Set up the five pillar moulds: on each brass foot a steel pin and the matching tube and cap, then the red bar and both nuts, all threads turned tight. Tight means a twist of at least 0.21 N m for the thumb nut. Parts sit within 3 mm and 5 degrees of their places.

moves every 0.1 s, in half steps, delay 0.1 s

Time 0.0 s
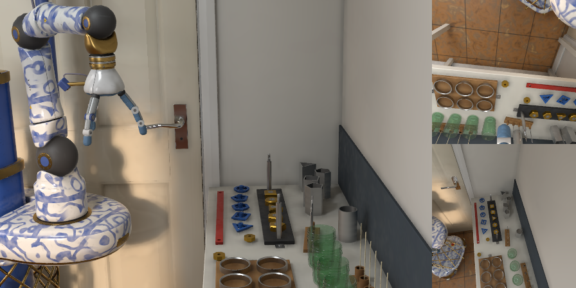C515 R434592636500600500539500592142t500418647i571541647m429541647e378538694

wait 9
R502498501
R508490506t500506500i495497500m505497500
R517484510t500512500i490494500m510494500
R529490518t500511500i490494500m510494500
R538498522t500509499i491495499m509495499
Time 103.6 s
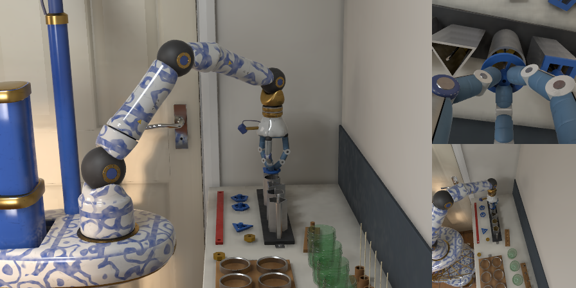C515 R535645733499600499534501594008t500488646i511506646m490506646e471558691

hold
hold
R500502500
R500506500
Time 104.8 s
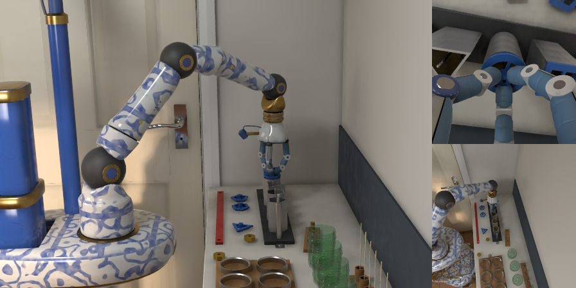C515 R535649734497600500534501594008t500488646i511506646m490506646e473560692

hold
hold
Rt500504498i493496496m507497497
Rt500501500i499499500m501499500
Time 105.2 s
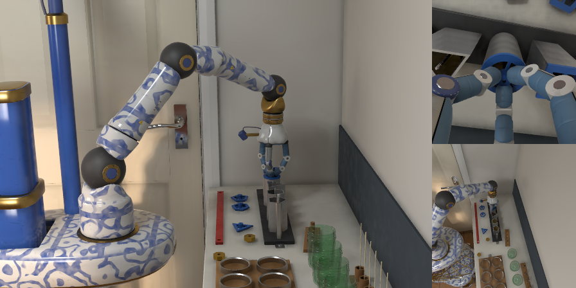C515 R535650734497600500534501594008t500488646i511506646m490506646e473560692

Rt500499500i501500500m499500500
Rt500499500i501501500m499501500
Rt500498499i501501499m498501499
Rt500498499i502501499m498502499
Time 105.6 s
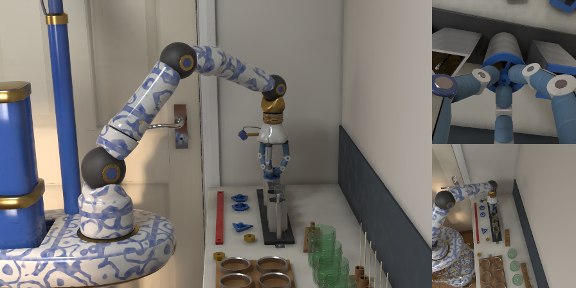C515 R535650734497600500534501594012t500486647i513507647m488507647e473560692

Rt500494500i505503500m495503500
Rm495503500
hold
hold
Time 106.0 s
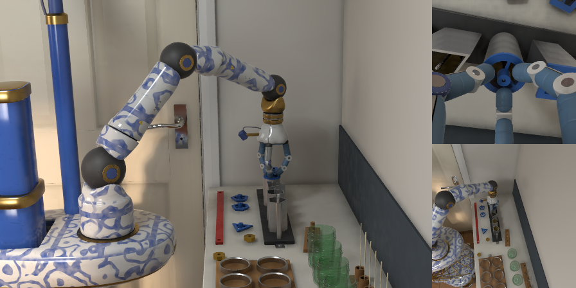C515 R535650734497600500534501594022t500480646i517509647m484509646e473560692

R500492500t500502500i498499499m501499500
R500474500t500505498i493497497m506496498
R493456490t500508497i489494495m510494496
R480446467t500499501i501501501m499501501
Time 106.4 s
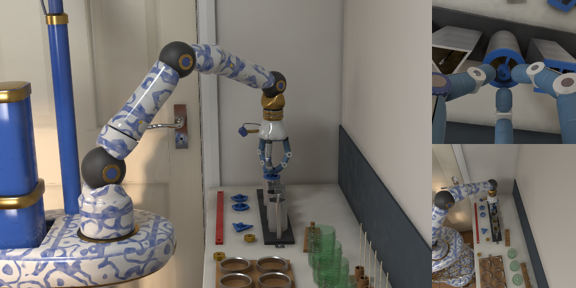C515 R535646734497600500534501594016t500483645i513508645m486508645e472559691

R464448440501500498500
R447470413t500496502
R435494396498498499500i503502501
R432516393
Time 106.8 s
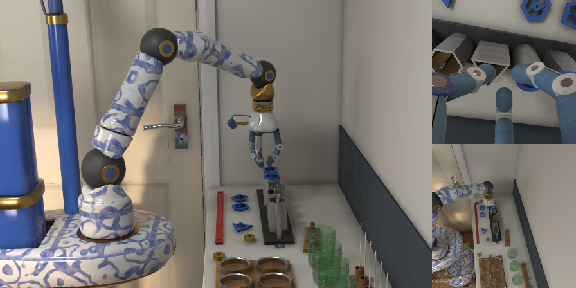C515 R526638718499600501534500594020t500481647i515509646m484509646e462549682

R438540400
R445568412497498501500
R457588430
R474594455
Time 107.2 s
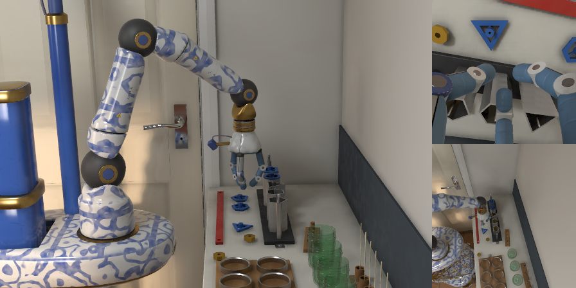C515 R513649698500600500532500595021t500481647i516510646m484510647e450543673

R487586476500500500500
R495566491
R499542497
R500520500
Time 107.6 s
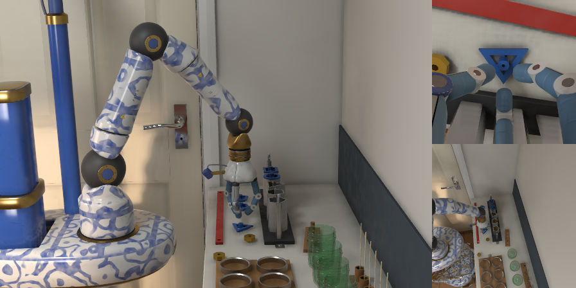C515 R510666693499600500532500595021t500481647i516510646m484510647e456545674

hold
hold
hold
R498502499
R498508499
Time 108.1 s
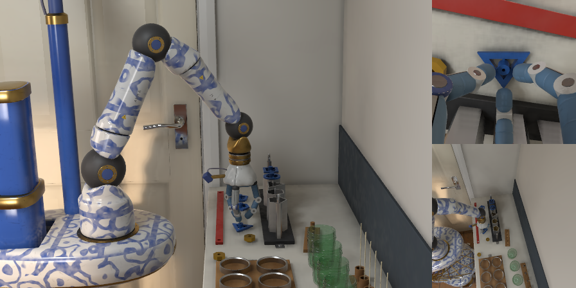C515 R510667693500600500532501595021t500481647i516510646m484510647e458546674

R498522499
R500530500t500503500i498499500m502498500
R500520500t500505500i496498500m504497500
Rt500505500m504497500
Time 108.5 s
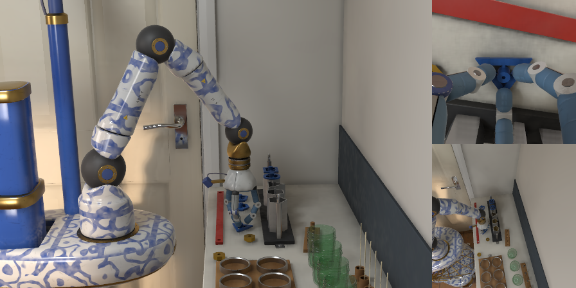C515 R510672693499600500532501595021t500482647i516509646m484509647e460547675

R500500500t500505500i496497500m505497500
R500500500t500505500i496497500m505498500
Rt500501500i496497500m503499500
Rt500503498i496498498m504498498
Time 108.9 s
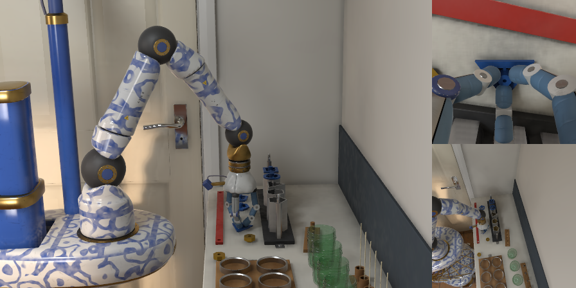C515 R510672693500600500532500595011t500487648i512507647m489507647e461547675

Rt500507496i492496495m508495495
Rt500510495i489494493m512493493
hold
Ri490495494
R500498500t500508496
R500480500
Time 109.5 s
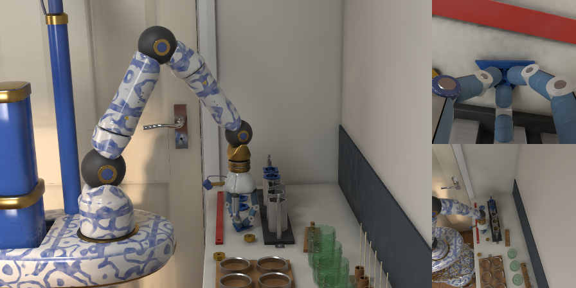C515 R510673693500600500532500595008t500488646i511506646m489506647e461547675

R502456501
R505430504500504500500
R510410511500508500500
R524394524500512500500
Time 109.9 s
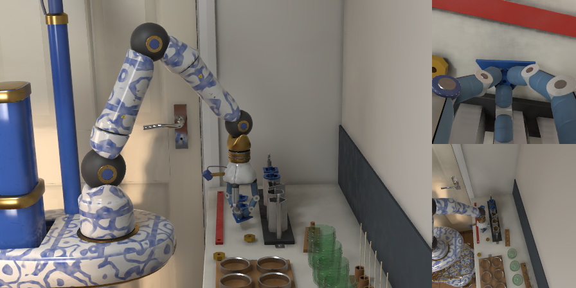C515 R511664693500600500533500594008t500488646i511506646m489506647e455545673

R543392541499514502500
R565414560499514502500
R582444576500514500500
R581478578500512500500e567538552
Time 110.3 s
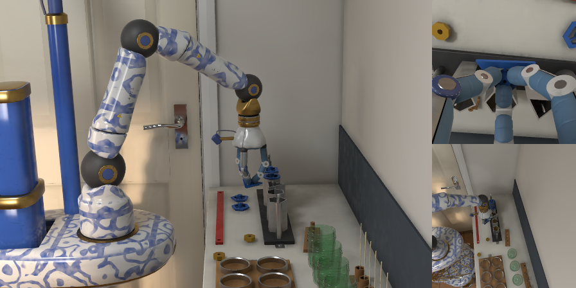C515 R519642702499600499542501591008t500488646i511506646m489506647e452544674

R572506570500510500500
R547528546500506500500
R522538519501504498500
R506526505
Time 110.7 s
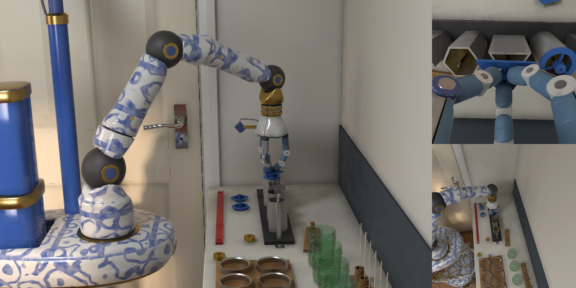C515 R534641716498600499549502587008t500488646i511506646m489506647e466552683

R501508503
hold
Ri490496495m511493493
hold
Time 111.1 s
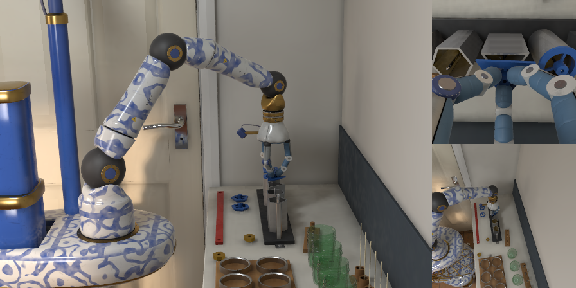C515 R535645717499600499550501587008t500488646i511506646m489506647e467553684

R500504500499496497500
R499508502497494497500
R499508502
R500508500498498499500
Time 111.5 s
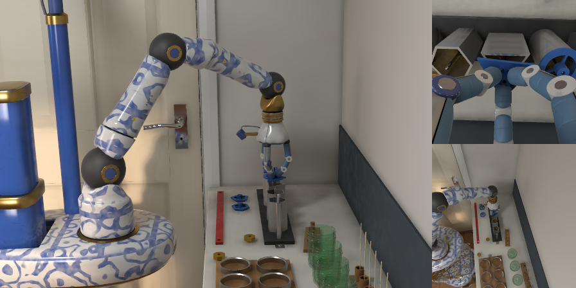C515 R535646717501600498548501588008t500488646i510507646m489505647e467553685

R500510500
R500510500i492494495
R500510500
R500512500
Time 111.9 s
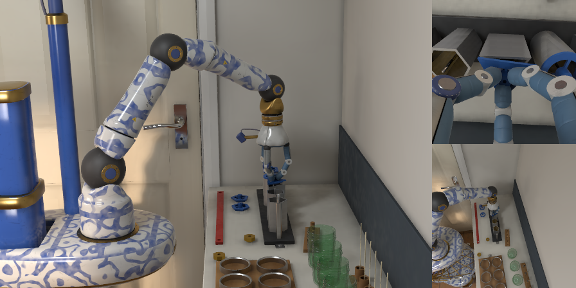C515 R535648717501600497547502588008t500488646i511507646m489505646e467553685

R500510500
hold
R500498500
hold
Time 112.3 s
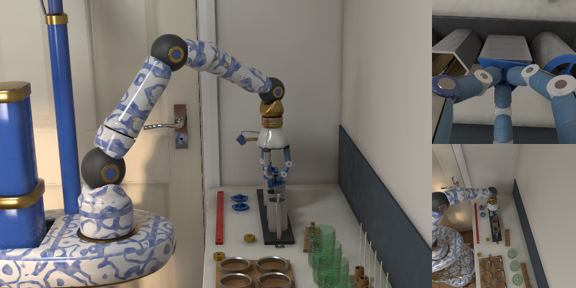C515 R535649717501600497547502588008t500488647i511506645m489505646e468554685

R500500500
hold
hold
hold
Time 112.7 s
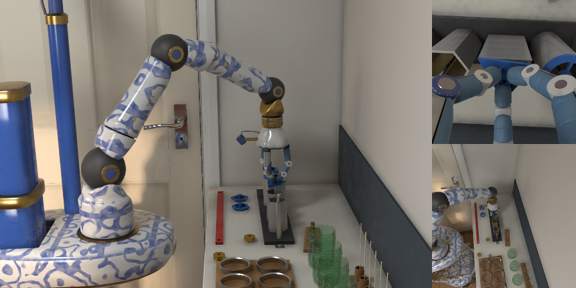C515 R535649717501600497547502588008t500488647i511506646m489505646e468554685

R500494500
R500490500
R500492500
hold
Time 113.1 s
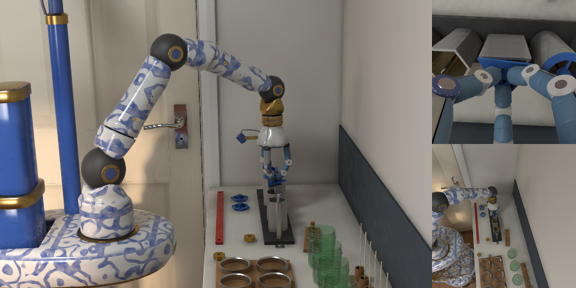C515 R535648717501600497547502588008t500488647i511506646m489505646e467553685

hold
R500500500500498500500
R500504500502490501500
R499506497501484503500i492496496m512495493
R499508497
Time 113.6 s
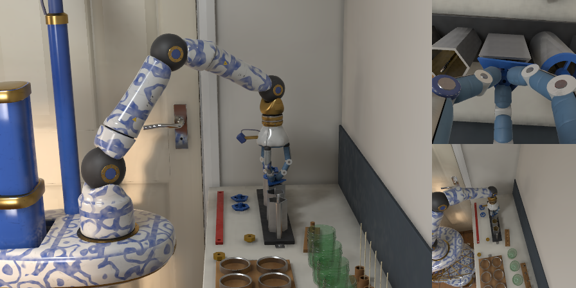C515 R535648717501600498544501590008t500488647i511506646m489505646e468553685

R500508500500496500500
R500506500
R500498500
R500498500m510495495
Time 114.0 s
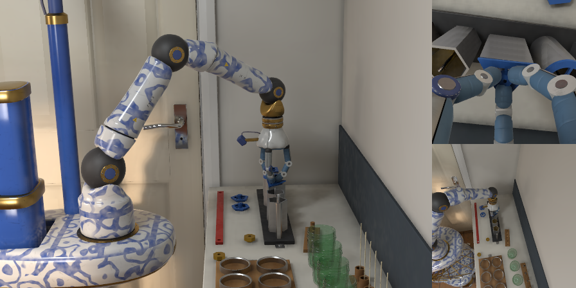C515 R535649717501600498539502592008t500488646i512507646m490505645e468554685

hold
hold
hold
hold
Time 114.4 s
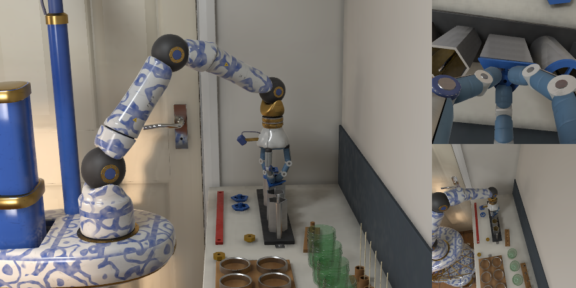C515 R535649717500600498539502592009t500488646i512507646m490506646e468554685

R500496500
R500490500
hold
hold
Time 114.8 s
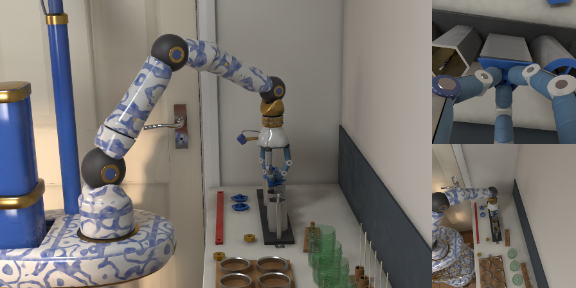C515 R535648717500600498539502592009t500488646i512507646m490506646e468553684

hold
R500500500495504502500
R499502502488508503500
R501504503484510502500
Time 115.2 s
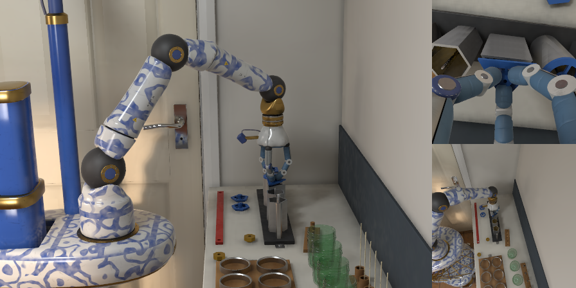C515 R535648717500600496540503591009t500488646i512507646m490506646e468554685

R501504503481512503500
R499504502486510502500
R501506503493504501500
R500504500
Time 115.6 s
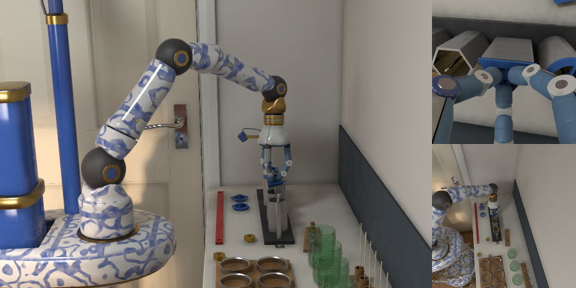C515 R535649717497599485547515587009t500488646i512507646m490506646e470557690

R500502500
hold
hold
Rt500504498i495497498m506497497
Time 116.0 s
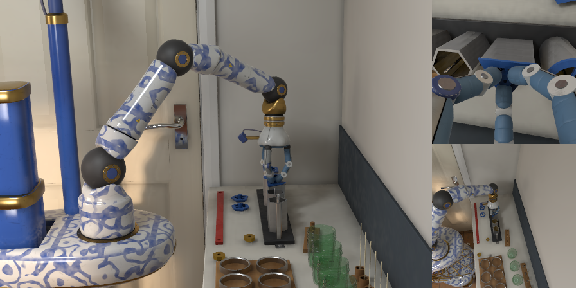C515 R535649717497599484547516587009t500488646i511507646m490506646e471558691

Rt500499500i499500500m501500500
Ri501501500m499500500
Rt500499500i502501500m499501500
Rt500498500i502501500m498501500
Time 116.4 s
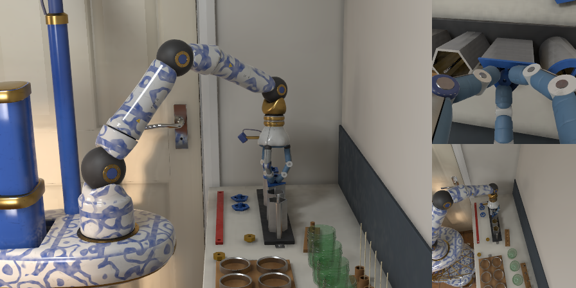C515 R535649717497599484547516587012t500487647i513507646m488507647e471558691

Rt500497500i503501500
Rt500494500i505503500m495503500
Ri503502500
Rt500496500
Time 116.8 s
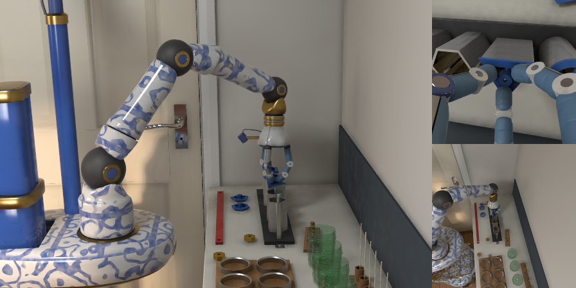C515 R535649717497599484547516587020t500482647i516509646m485508647e471558691

Ri501501501
R500490500t500501500i500500501m501500500
R500474500m501500500
R488462508501504498500t500501500
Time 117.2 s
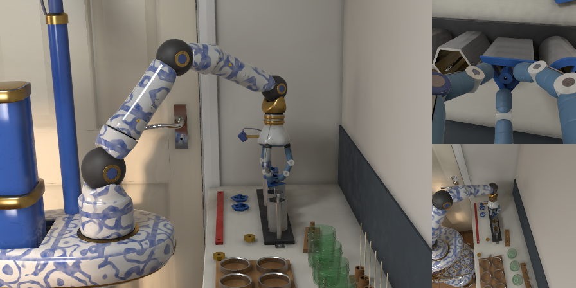C515 R535648717497599484547516587023t500480647i517510647m483510647e470558691

R464460521503508497500
R441474539508514497500
R422502552511522496500
R419536553512526497500
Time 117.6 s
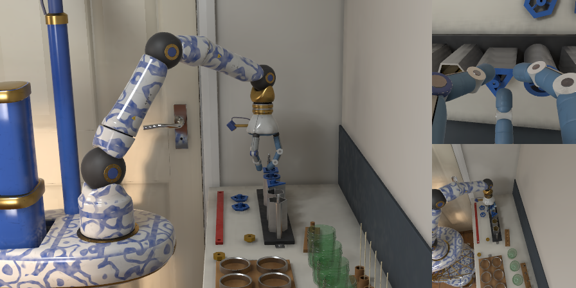C515 R525642724498599488555511583022t500481647i517509647m484510647e464553689

R431568546512526497500
R451584531512524497500
R473584516510518498500
R489572506507512499500
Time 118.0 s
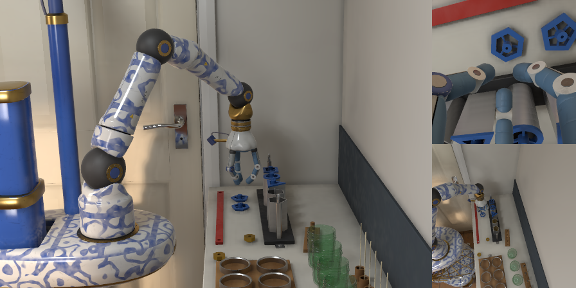C515 R512657733500600497570502572022t500481647i517509647m484510647e458550691

R497554503504506500500
R498532499
hold
R500502500
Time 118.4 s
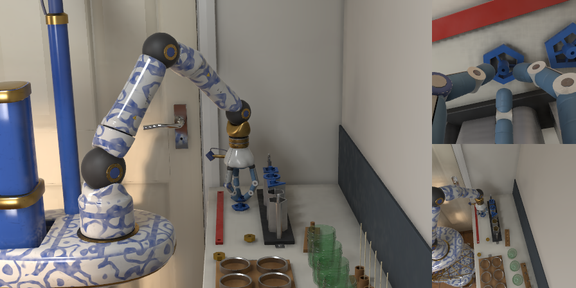C515 R511667733500600499573501569022t500481647i517509647m484510647e461553694

hold
hold
R501508498
R499520497500502500500
R498524499
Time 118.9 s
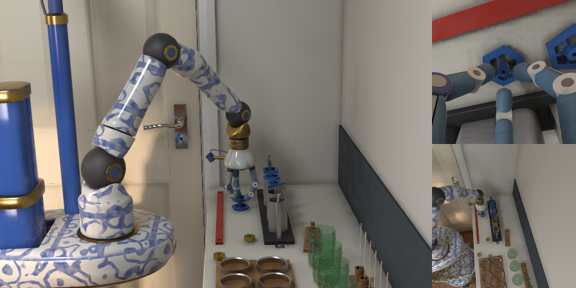C515 R511669733500600499573500569022t500481647i517509647m484510647e462554694

R500522500t500503500i497498500m502498500
R500514500t500505500i495497500m504497500
Rt500505500i495497500m504497500
Rt500505500i495497500m505497500
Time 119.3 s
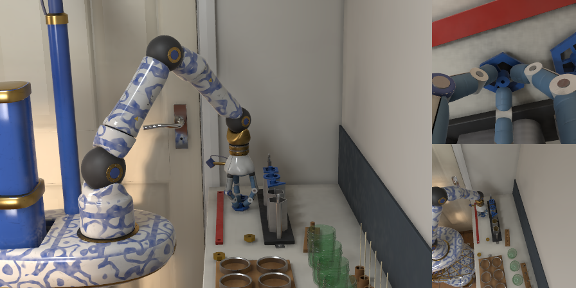C515 R511673733500600499573501568015t500485647i513507647m486508647e464555696

Rt500505500i495497500m503499500
Rt500499500i497498500m500500499
Rt500503498i495497497m505497497
Rt500507496i491495494m510494495
Ri492496495
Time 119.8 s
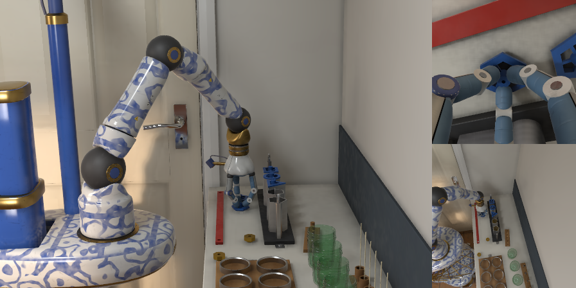C515 R511673733500600499573501568011t500486647i510505648m487507647e464555696

Rm509495496
Rt500506497m508495496
R500496500
R500480500
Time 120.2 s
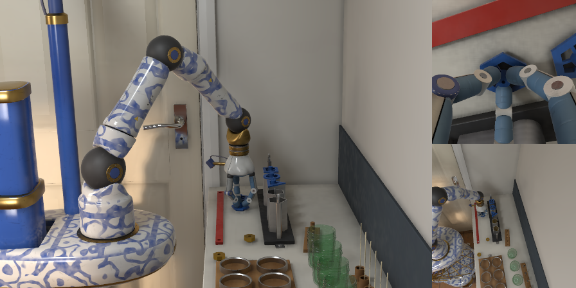C515 R511673733500600499573501568009t500487646i510505647m488507647e464555696

R501460498
R502436496500504500500
R506414492500508500500
R516396479500510500500
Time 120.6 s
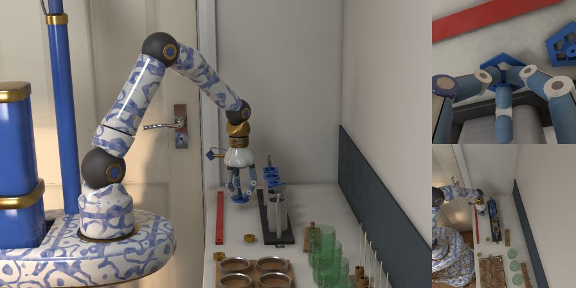C515 R511664733500600499574500567009t500487646i510505647m488507647e460552693

R527390464500514500500t500507497i491495495m510494495
R541402444499516502500t500508496i489494494m511493494
R555420426499516502500i489494493
R566450411499516502500
